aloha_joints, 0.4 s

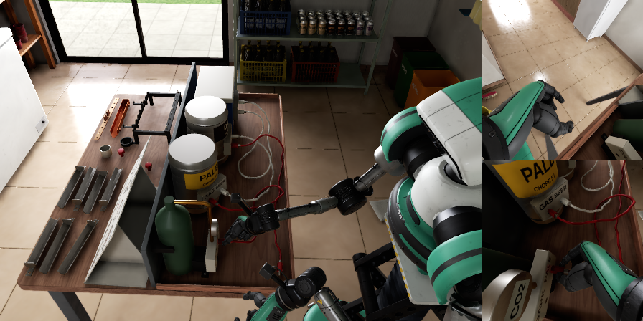R joints 26 3 -32 93 -16 -98 142, 549 -94 90, 63 27 -72, -10 -90 -43, 2, tips 14 37 123, 16 64 125, 7 45 63, -10 43 56, -22 42 51. L joints 23 41 -34 125 16 -90 136, 488 163 163, 53 -51 -68, -33 -86 38, 28, tips 15 -17 125, 15 -76 126, 7 -44 74, -10 -40 66, -21 -39 60. Torso joints 358. Base. Camera 477 601 1080, 3 -73 -68, -100 -4 0
[0.393, 0.719, -0.596, 2.187, 0.271, -1.570, 2.370, 0.29, 0.015, -0.017, 0.125, 0.015, -0.076, 0.126, 0.007, -0.044, 0.074, -0.010, -0.040, 0.066, -0.021, -0.039, 0.060, 0.448, 0.051, -0.553, 1.625, -0.275, -1.710, 2.485, 0.02, 0.014, 0.037, 0.123, 0.016, 0.064, 0.125, 0.007, 0.045, 0.063, -0.010, 0.043, 0.056, -0.022, 0.042, 0.051, 0.358, 0.000, 0.000, 0.000]

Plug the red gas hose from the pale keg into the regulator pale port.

[0.392, 0.720, -0.596, 2.189, 0.271, -1.571, 2.370, 0.29, 0.015, -0.017, 0.125, 0.015, -0.076, 0.126, 0.007, -0.044, 0.074, -0.010, -0.040, 0.066, -0.021, -0.039, 0.060, 0.445, 0.054, -0.554, 1.633, -0.272, -1.712, 2.480, 0.03, 0.014, 0.036, 0.123, 0.016, 0.065, 0.125, 0.007, 0.045, 0.063, -0.011, 0.042, 0.056, -0.022, 0.042, 0.051, 0.358, 0.000, 0.000, -0.001]
